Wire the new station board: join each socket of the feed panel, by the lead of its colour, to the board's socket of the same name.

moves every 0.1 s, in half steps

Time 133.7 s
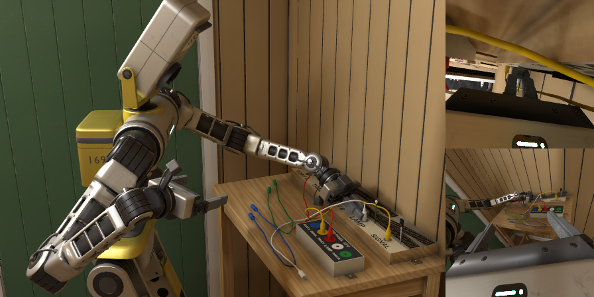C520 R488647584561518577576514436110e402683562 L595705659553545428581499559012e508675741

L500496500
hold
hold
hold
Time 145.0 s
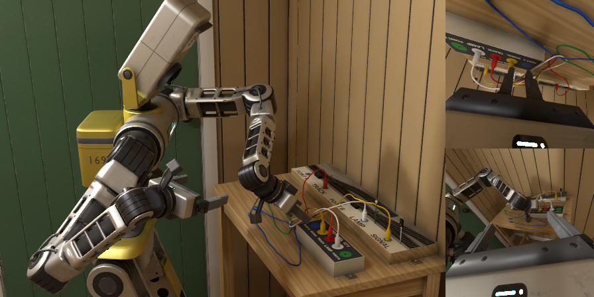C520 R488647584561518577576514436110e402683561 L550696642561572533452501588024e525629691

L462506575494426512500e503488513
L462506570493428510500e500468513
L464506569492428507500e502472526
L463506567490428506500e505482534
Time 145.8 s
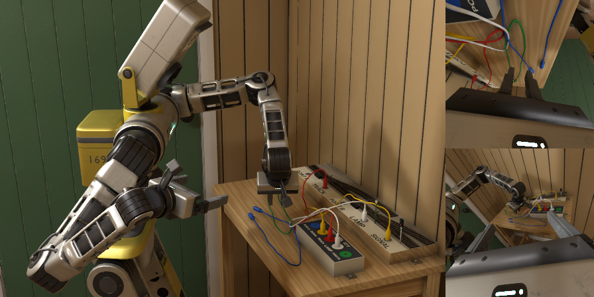C520 R488647584561518577576514436110e402683562 L533698673497582557400500496024e527623707

L462512570496428500500
L461514572498432499500
L464516569498440499500
L470520559500454500500
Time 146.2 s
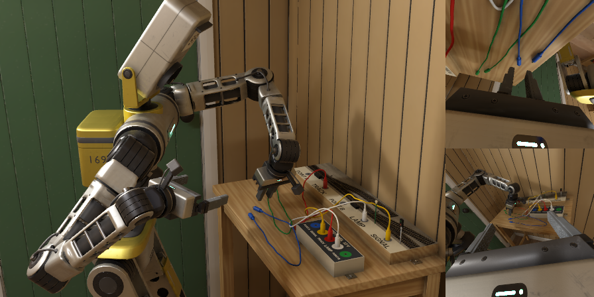C520 R488647584561518577576514436110e402683562 L525701688471584546415500447024e525625727

L478524543500474500500
L489518526500488500500e492518532
L496508512
hold
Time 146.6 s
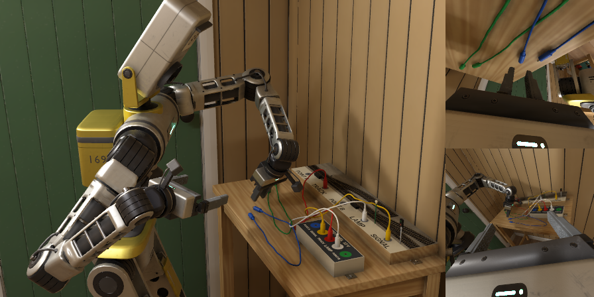C520 R488647584561518577576514436110e402683562 L522705695465584541423500436024e523628735

hold
L500518500
L500534500500498500500
L500538500
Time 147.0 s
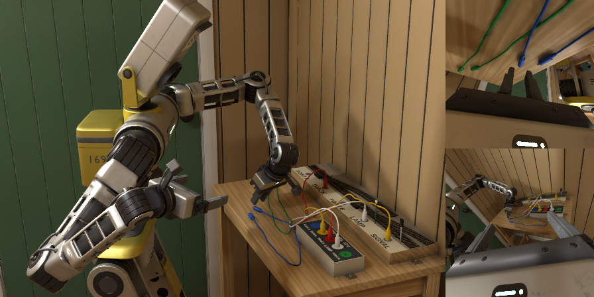C520 R488647584561518577576514436110e402683562 L522709695465584541423500436024e524630734

L500534500
L500528500
L500520500
L500510500
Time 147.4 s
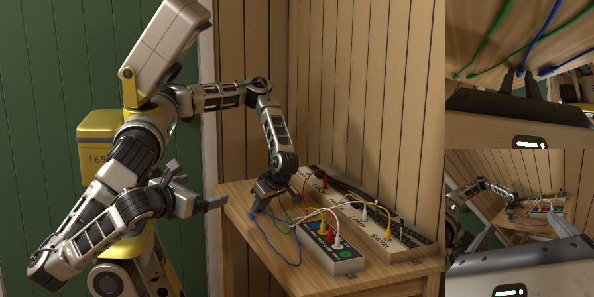C520 R488647584561518577576514436110e402683562 L522715695465584541424500435024e524634733

L500504500
hold
L500504500500500500500
L500504500500500500477
hold
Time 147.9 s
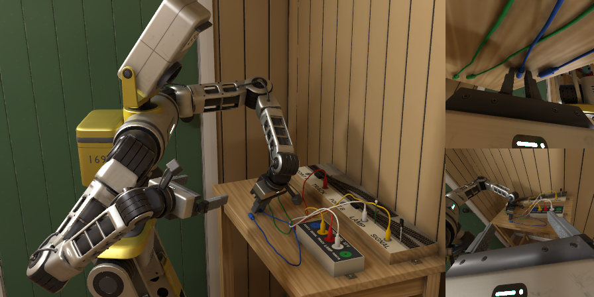C520 R488647584561518577576514436110e402683562 L522715695465584542424500435012e524634733

hold
hold
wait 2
L501478503496498503500
L505452507491496509500
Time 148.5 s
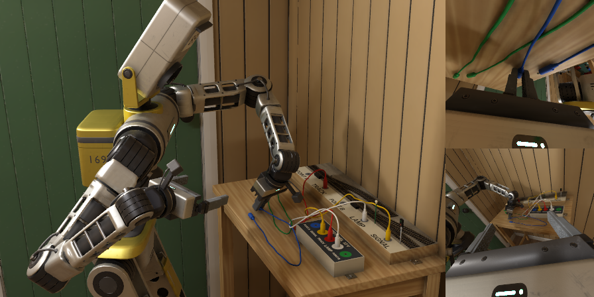C520 R488647584561518577576514436110e402683562 L522713695464584541424499435011e524633734

L512434520479490519500
L521430533464484526500
L533438546448480527500
L541452552438478520500
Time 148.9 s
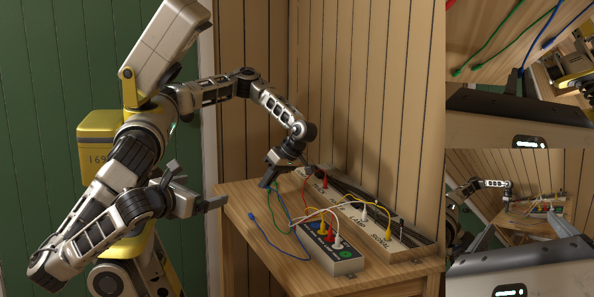C520 R488647584561518577576514436110e402683562 L528698703445583506436463432011e516630751

L545464552434476506500
L549474550433476495500
L550482548436476480500
L550488546440476467500
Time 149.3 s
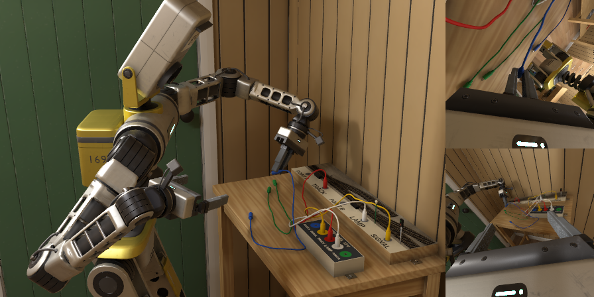C520 R488647584561518577576514436110e402683562 L539692714456578455443437447011e501635768

L552492547450474456500
L554494548459472449500
L553496550467472442500
L554500553477472436500
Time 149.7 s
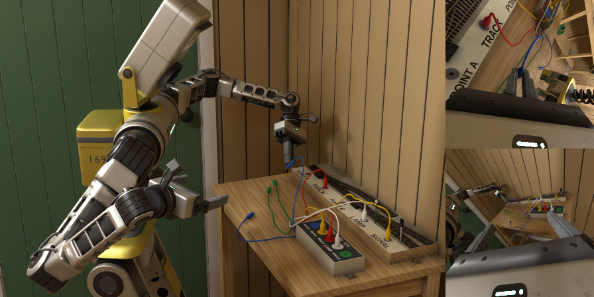C520 R488647584561518577576514436110e402683562 L551691726499569428429449452011e484638779

L557504556489472434500
L557510559498470434500
L557518561508468437500
L550526560513470444500
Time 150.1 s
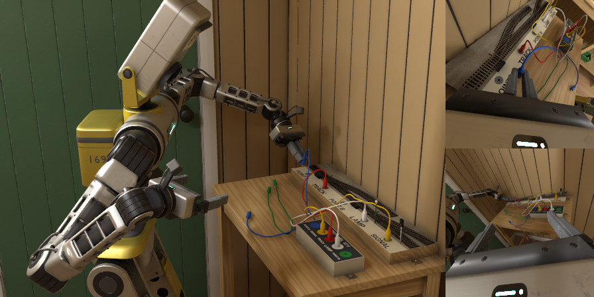C520 R488647584561518577576514436110e402683562 L563694739547559434426486435011e470638783

L535532545513480462500
L520536526510488480500
L511524510
L503508504
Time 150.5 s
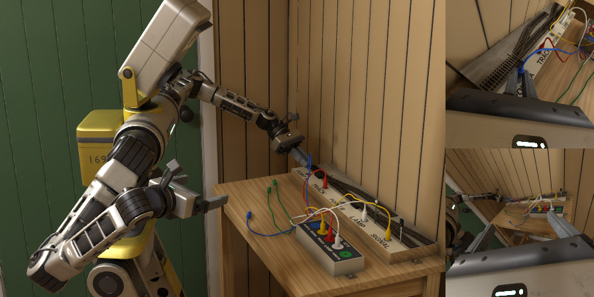C520 R488647584561518577576514436110e402683562 L567700744560555442430500429011e469639784

hold
hold
hold
hold
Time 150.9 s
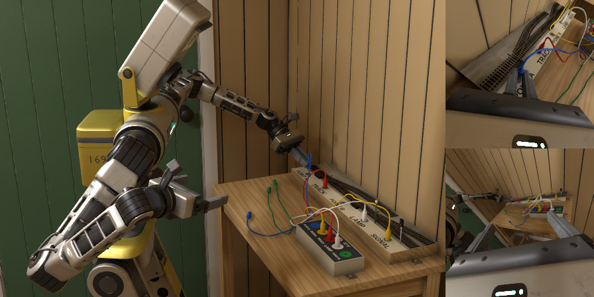C520 R488647584561518577576514436110e402683562 L567700744560555442430500429011e469639784

L500506500499500497500
L500514500497500496500
L500518500
L498516499
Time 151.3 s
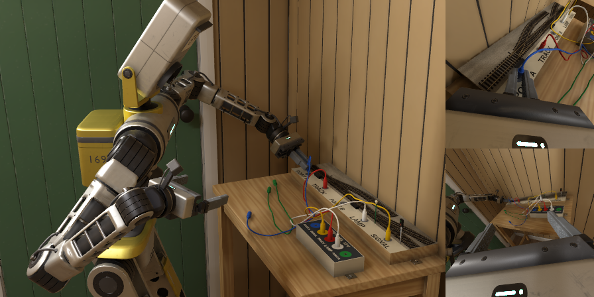C520 R488647584561518577576514436110e402683562 L567703744560553441430500429011e470640783

L496516498
L494518499
L491524500
L489526499
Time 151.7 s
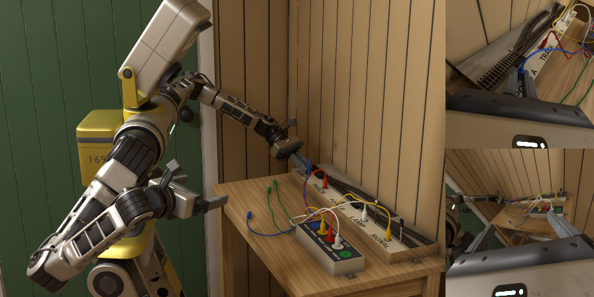C520 R488647584561518577576514436110e402683562 L567705744562552441431501428011e470641783

L487530500
L487532500
L485534499
L487532500
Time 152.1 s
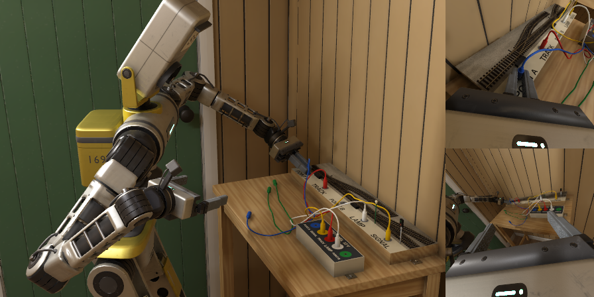C520 R488647584561518577576514436110e402683562 L567705744563550441431502428011e470641783

L489524499
L494516499
L498506499
L501498498
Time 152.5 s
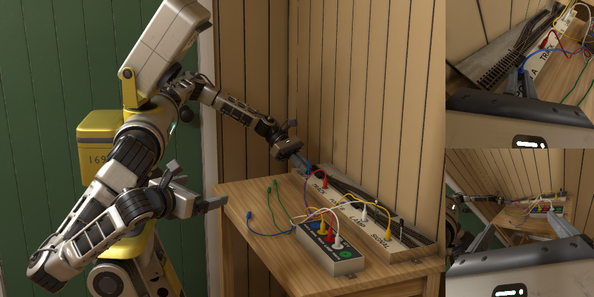C520 R488647584561518577576514436110e402683562 L567705744561553441430501428011e470641783

L501496498
hold
hold
L500496500498500499512
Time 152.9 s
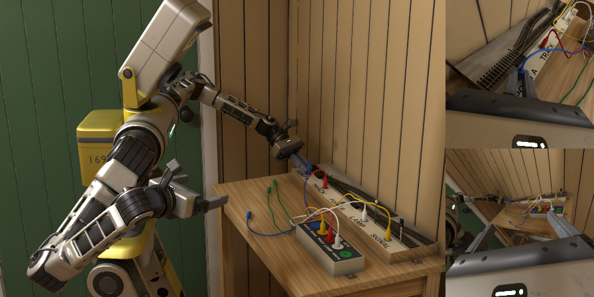C520 R488647584561518577576514436110e402683562 L567705744560554441430500429014e470641783

hold
hold
hold
L498486499
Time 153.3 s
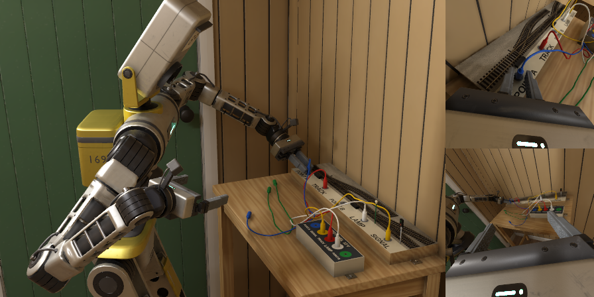C520 R488647584561518577576514436110e402683562 L567704744560553441430500429023e470641783

L498462499502500501500
L498450499514508491500
L500452496531524475500
L505452489545536465500
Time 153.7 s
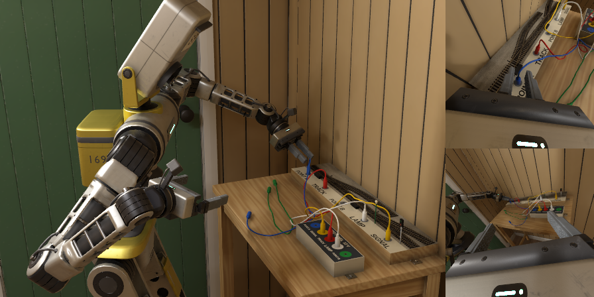C520 R488647584561518577576514436110e402683562 L567694743560556442423520439023e467638784

L508450484553538462500
L511444479557536464500
L516438470560534466500
L513440457563532469500
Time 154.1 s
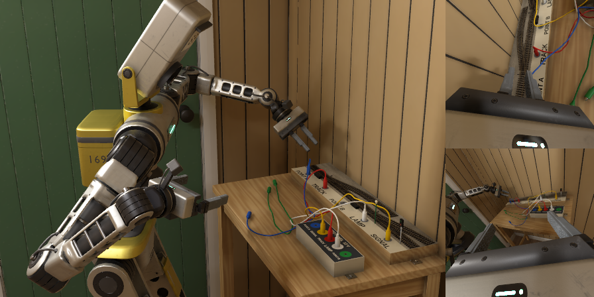C520 R488647584561518577576514436110e402683562 L569681737561563452423560480023e467636784

L510442445565528475500
L501452433568522481500
L485468416573516488500
L466486408574510496500e593494469
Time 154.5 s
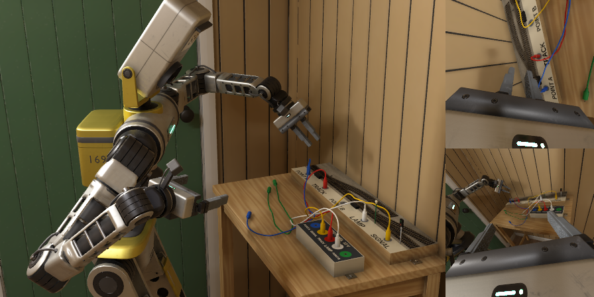C520 R488647584561518577576514436110e402683562 L567672720563575479431567527023e477636782

L445508411570502504500e613490450
L427528420563494512500e621490427
L417544430555486519500
L409552437547478526500
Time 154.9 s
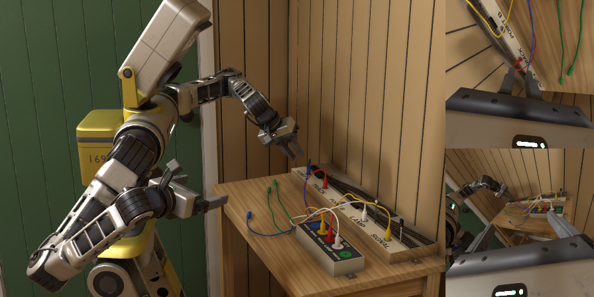C520 R488647584561518577576514436110e402683562 L551679703555582519422541548023e503635766

Re501500498 L401560442538472531500e606486372
L399566448531468532500e585466370
L400568453524466532500e562468375
L405566458517468529500e542480387
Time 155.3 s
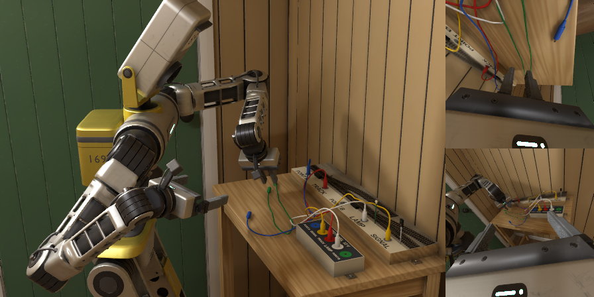C520 R488647584561518577576514436110e402683562 L529693691527584547407512534023e522630738

L415562465509472522500e526484405
L431554471505478516500e516486425
L454546481502486510500e510496451
L472534488499494506500
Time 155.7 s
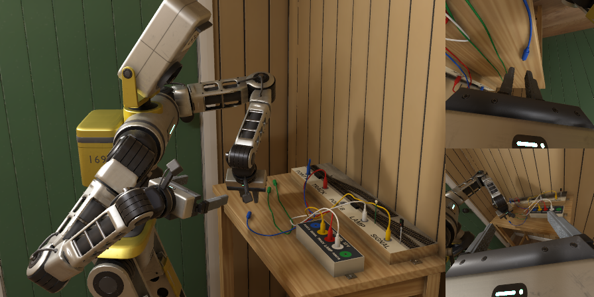C520 R488647584561518577576514436110e402683562 L516704686512584553402501520023e527628721

L487516495
hold
hold
L502518501
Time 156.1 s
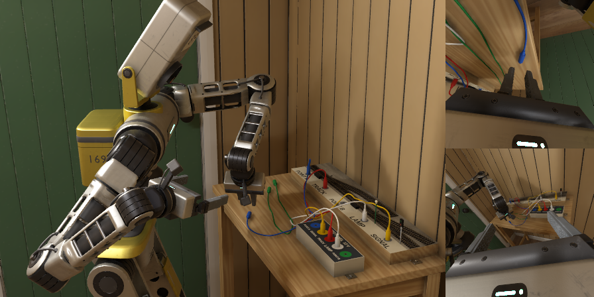C520 R488647584561518577576514436110e402683562 L515705686511584553402500520023e527629720

L502534501
L500538500497500501500
L500534500
L500528500
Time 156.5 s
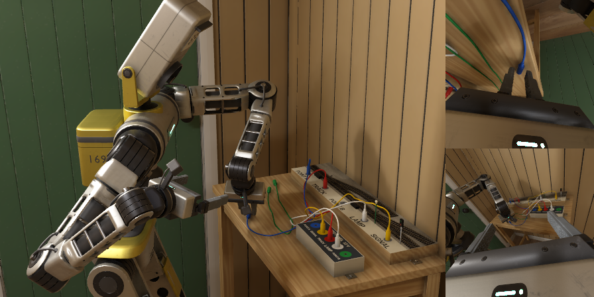C520 R488647584561518577576514436110e402683562 L515713686511585552402500520023e527634719

L500520500
L500510500
hold
hold
L500502500500500500477
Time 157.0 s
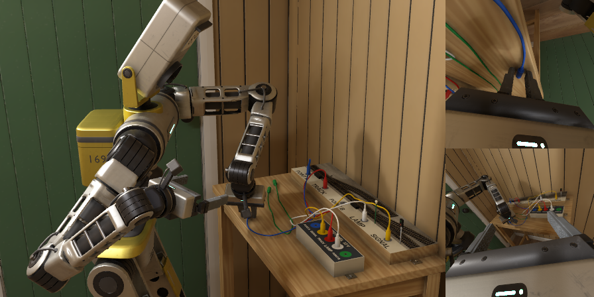C520 R488647584561518577576514436110e402683562 L515715686511585552402500520023e527635719

hold
hold
hold
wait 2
L504474497498500495500
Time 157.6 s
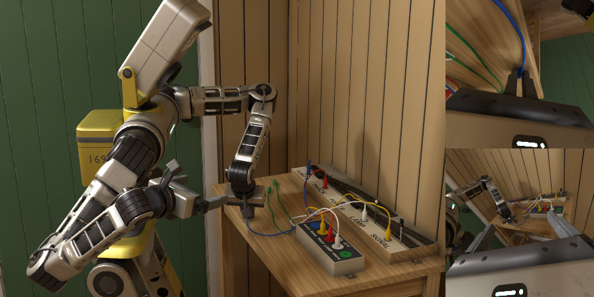C520 R488647584561518577576514436110e402683562 L515715686511585552402500520011e527635718

L509444496497498485500
L522420489491496470500
L536408478482496457500
L557408464468494448500
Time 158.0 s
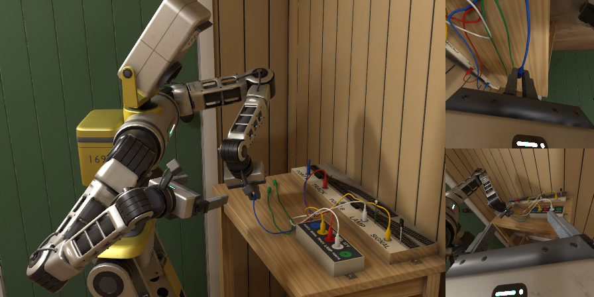C520 R488647584561518577576514436110e402683562 L520699683528584545404523517011e526624720

L571414453454492445500
L578428445443494448500
L579442442436498458500
L578458441430500471500
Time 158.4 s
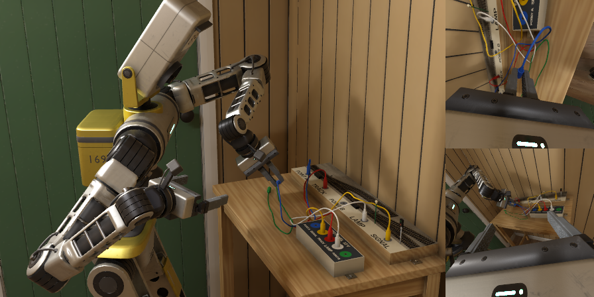C520 R488647584561518577576514436110e402683562 L539681670561579507421561491011e523616730

L576470440426502482500e478528581
L574482439422504494500e476546578
L570494439423506505500e476562573
L562518444425510515500e476574560
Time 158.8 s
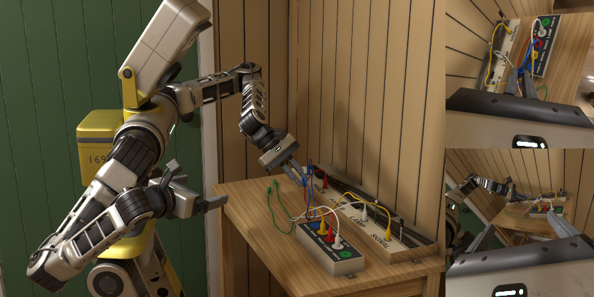C520 R488647584561518577576514436110e402683562 L554678656561569462422547460011e518625747

L551542450428512526500
L530564464435514534500
L511578479445516537500
L502570492463512528500
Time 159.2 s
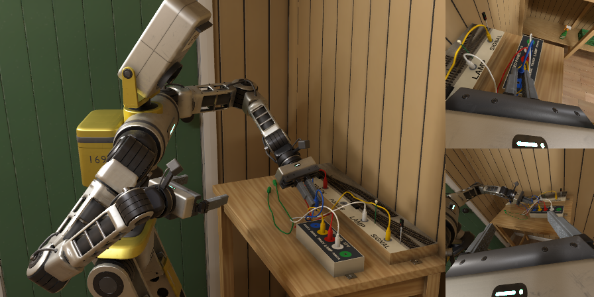C520 R488647584561518577576514436110e402683562 L560692649540557428411507455011e514641754

L499554497480506517500
L496532498
L498512499
hold
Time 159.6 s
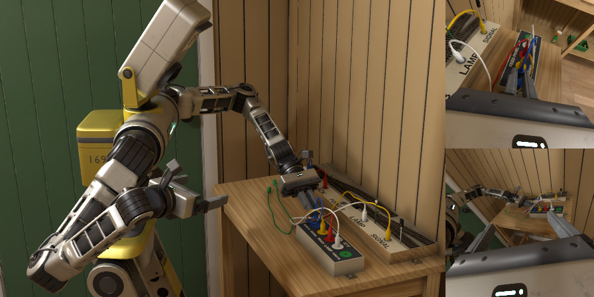C520 R488647584561518577576514436110e402683562 L560697649536554424410500457011e514644754

hold
L500510500e502502496
L500518500e502506496
L498520499
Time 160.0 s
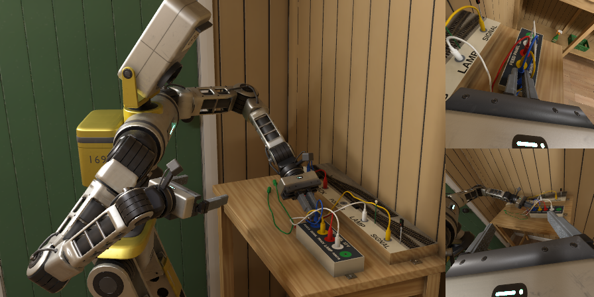C520 R488647584561518577576514436110e402683562 L560700649536555424410500457011e514644753

L497518501
L496518503
L495522504
L495528506
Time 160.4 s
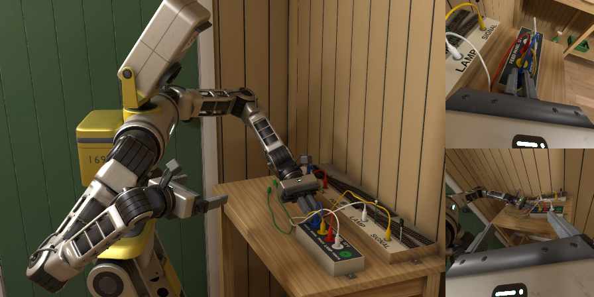C520 R488647584561518577576514436110e402683562 L560702649537553424410501457011e513648754

L493534505
L492538507
L489544508
hold
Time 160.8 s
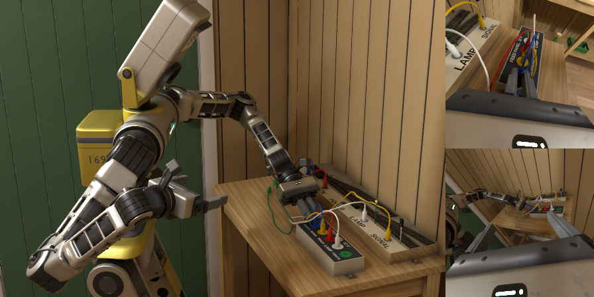C520 R488647584561518577576514436110e402683562 L560703649538551423410502457011e512651754

L490536506
L493528505
L495516502
L498506499
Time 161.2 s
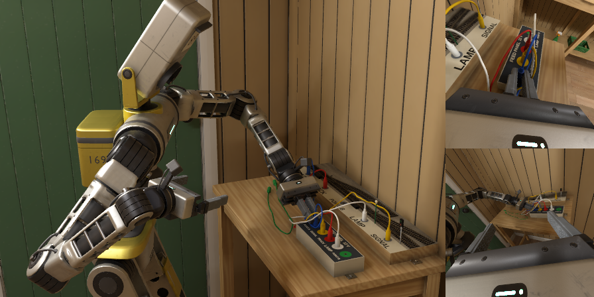C520 R488647584561518577576514436110e402683562 L560703649537553424410501457011e512650754

L499498497
L499494497
hold
hold
L500500500500500500500
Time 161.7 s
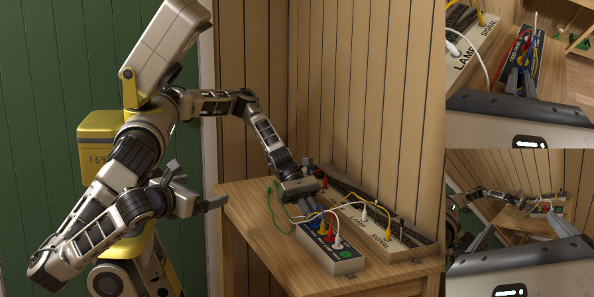C520 R488647584561518577576514436110e402683562 L560703649536555425410500457011e513648753

hold
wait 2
L500500500500500500512
hold
hold
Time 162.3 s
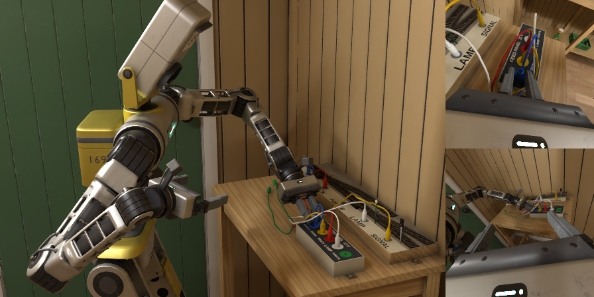C520 R488647584561518577576514436110e402683562 L560703649536555425410500457023e514647753

hold
L496496507498500499500
L487484525
L482476549506498496500
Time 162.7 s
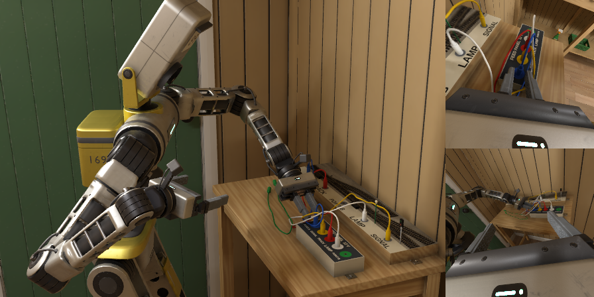C520 R488647584561518577576514436110e402683562 L558700653537555425410501456023e512647756

L481476571523490482500
L483482586538484470500e450502553
L488490593551482466500
L493494593561480469500
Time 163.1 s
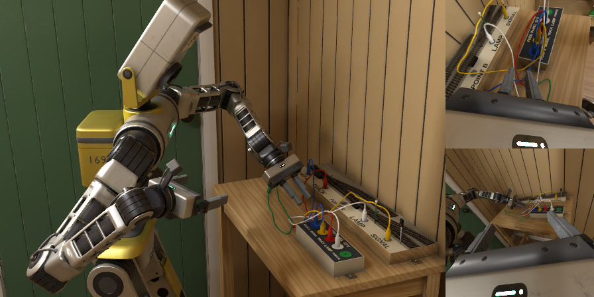C520 R488647584561518577576514436110e402683562 L555697672558565450419535452023e502645766

L493500593568480477500
L491504592572484487500e516474490
L488506593574486500500e527470478
L485506596573486511500e529470474
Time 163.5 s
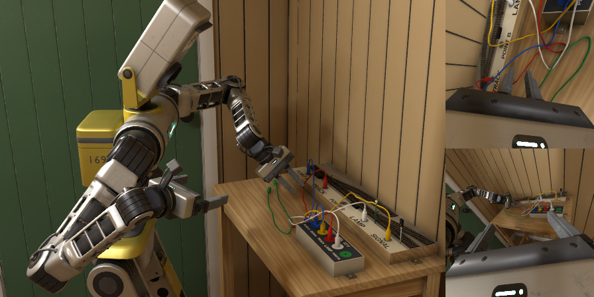C520 R488647584561518577576514436110e402683562 L552697693566575496427562470023e504641765

L480508595572488521500e529470474
L478508599568492533500e523472478
Re500500500 L475508602561492547500e511472488
L473510605552492556500
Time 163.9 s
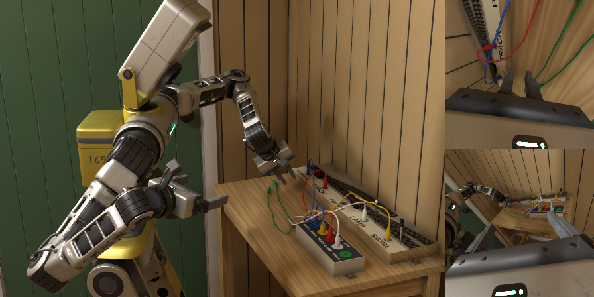C520 R488647584561518577576514436110e402683562 L547699715542582538413548493023e508634762

L468512610540496563500
L468514610528496564500
L472516598517496554500
L478518578508498540500
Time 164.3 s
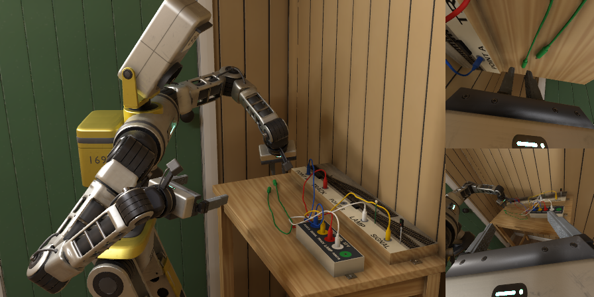C520 R488647584561518577576514436110e402683562 L541702735508584554401512496023e504633766

L484520557502498523500
L490520537499498511500
L496512516500500504500
hold
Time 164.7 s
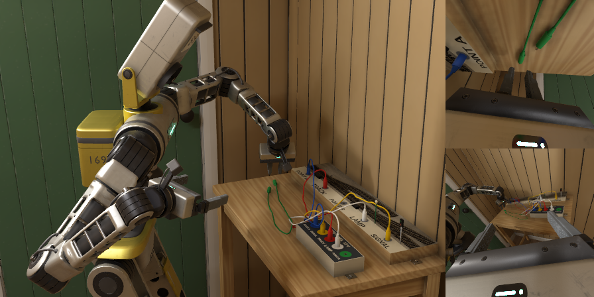C520 R488647584561518577576514436110e402683562 L539705744497584554400499496023e500634769

hold
hold
L502516501
L502534501498500499500
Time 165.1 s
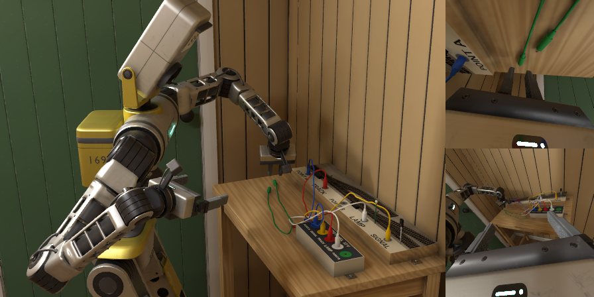C520 R488647584561518577576514436110e402683562 L539707744497584554400500496023e500635769

L499538502
L500532500
L500528500
L500522500
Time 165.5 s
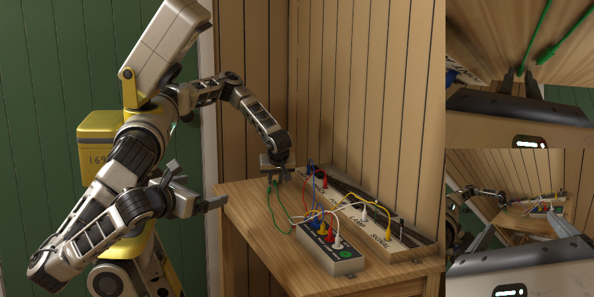C520 R488647584561518577576514436110e402683562 L539715744497584554400500496023e501638768

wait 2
L500504500
hold
L500504500498500499477
hold
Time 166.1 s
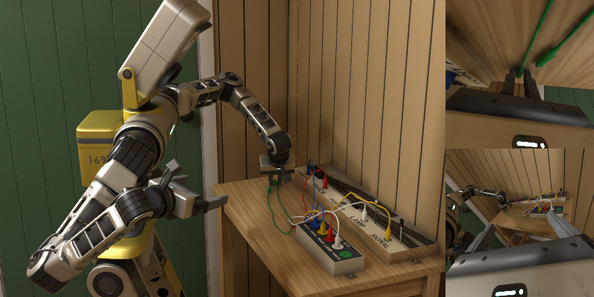C520 R488647584561518577576514436110e402683562 L539715744498584554400500495012e502638768

hold
hold
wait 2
L503476499500496496500e498482504
L502444496500490491500
